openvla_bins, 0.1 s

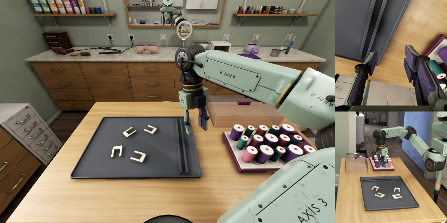R 106 58 495, 16 88 45, 91 -31 28, 51. Base. Camera 473, 0 -78 -63

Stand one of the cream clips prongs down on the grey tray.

106 130 127 124 137 131 109 128 128 128
